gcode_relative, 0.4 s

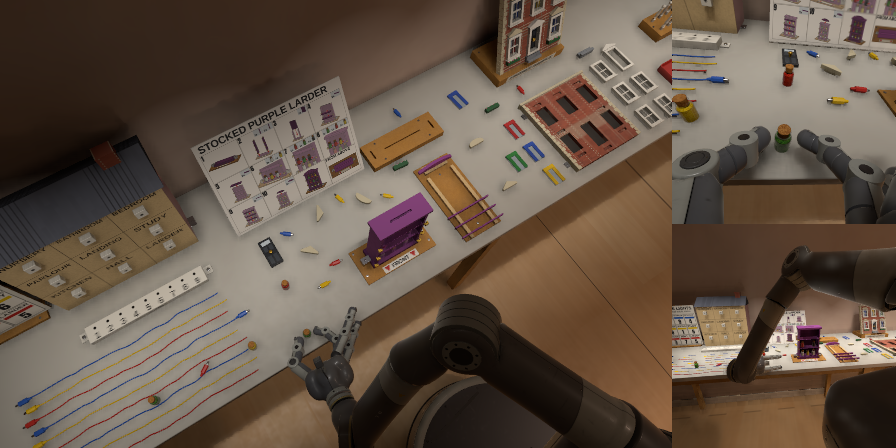R 663 244 45, 85 -25 -47, -25 -97 5, 28, tips 0 -27 176, 30 125 157, 0 25 178, -30 123 159. Base. Camera 464 342 1300, 28 -26 -92, -68 -74 0

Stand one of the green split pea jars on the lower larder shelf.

G91 G1 X7.0 Y-1.2 Z-3.3 A0.0 B0.0 C0.0 S28.6
